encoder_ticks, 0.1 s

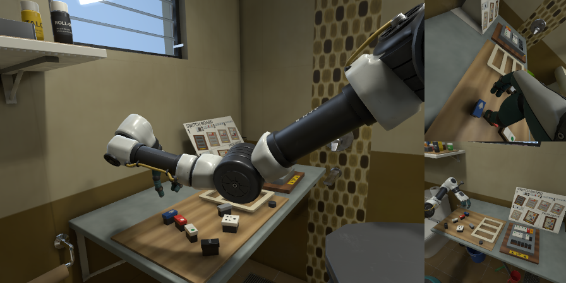R joints 47 20 54 -24 -112 99, 498 -508 113, 0 0 -100, -53 -85 0, 36, tips 15 21 125, 23 72 125, 6 72 125, -10 40 66, -21 39 60. Torso joints 365. Base. Camera 241 188 393, 16 -97 -18, -99 -16 -4
2588,2273,2666,1780,778,3179,36,15,21,125,23,72,125,6,72,125,-10,40,66,-21,39,60,365,0,0,2048

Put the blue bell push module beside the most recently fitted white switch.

2587,2272,2666,1780,779,3181,41,15,17,125,23,76,125,6,77,125,-10,41,66,-21,39,60,365,0,0,2048
